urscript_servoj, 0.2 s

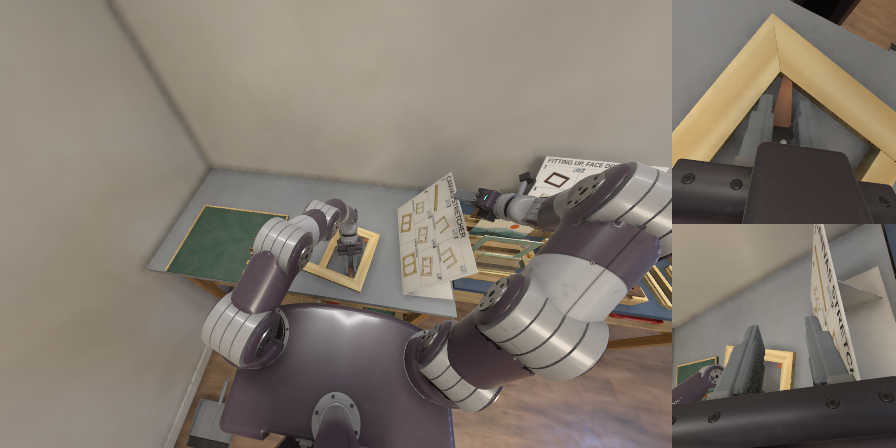R joints 35 17 27 98 -98 -46 -91, 525 -317 347, 69 39 -62, 4 -87 -50, 40. L joints -18 70 40 35 -159 -69 20, 377 6 26, -59 -15 -80, -26 97 1, 22. Torso joints 877. Base. Camera 14 9 881, 55 9 -83, 15 -99 0
servoj([0.6023, 0.3031, 0.4784, 1.7077, -1.7087, -0.7954, -1.5893]) # right
rq_move(147) # right
servoj([-0.3200, 1.2244, 0.7021, 0.6030, -2.7809, -1.2022, 0.3514]) # left
rq_move(195) # left
set_torso([0.877])
set_base([0.000, 0.000, 0.0000])

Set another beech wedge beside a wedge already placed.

servoj([-0.3173, 1.1914, 0.7137, 0.6227, -2.7827, -1.2044, 0.3506]) # left
rq_move(162) # left
set_base([0.000, 0.000, 0.0001])
